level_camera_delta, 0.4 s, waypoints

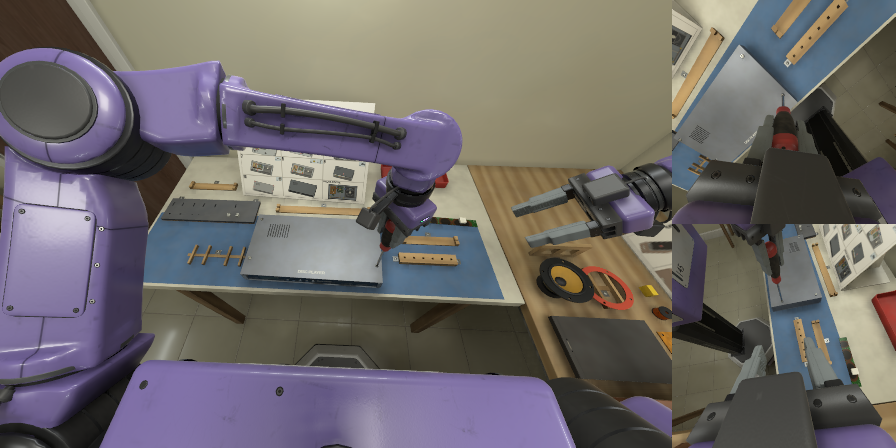R 344 330 227, -70 71 5, 7 0 100, 55. L 110 383 241, 0 100 0, 51 0 -86, 30. Base. Head 2 55. Camera 589, 0 82 57, 100 0 0

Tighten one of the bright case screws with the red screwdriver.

R500500500 L497501499500637501491 B500500500
